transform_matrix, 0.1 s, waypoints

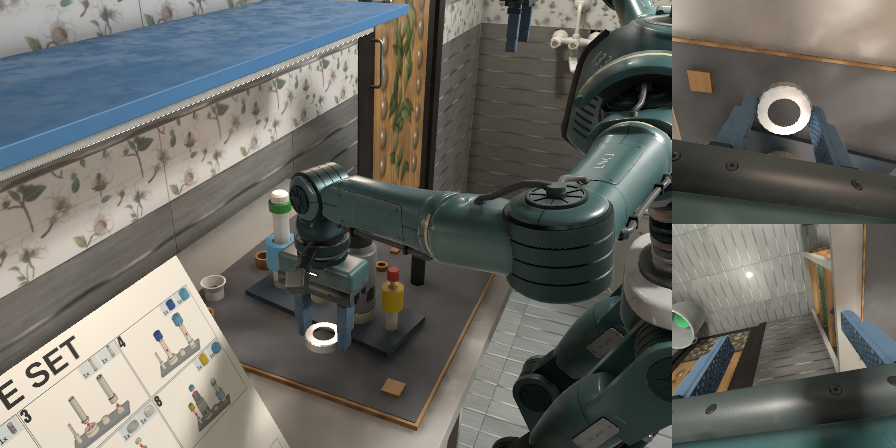R 309 -298 1191, 0 0 -100, 0 100 0, 110. L 383 434 923, 0 0 -100, 100 -10 0, 52. Base. Camera 67 1016 1427, 40 -79 -46, -89 -45 -1
right matrix: -1.000 0.000 0.000 0.309 0.000 1.000 0.000 -0.298 0.000 0.000 -1.000 1.191; gripper: 0.110
left matrix: 0.100 0.995 0.003 0.383 0.995 -0.100 -0.001 0.434 0.000 0.004 -1.000 0.923; gripper: 0.052
base: 0.000 0.000 0.000

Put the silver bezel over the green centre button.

right matrix: -1.000 0.000 0.000 0.309 0.000 1.000 0.000 -0.297 0.000 0.000 -1.000 1.190
left matrix: -0.138 0.990 -0.003 0.387 0.990 0.138 -0.003 0.409 -0.003 -0.003 -1.000 1.029; gripper: 0.047
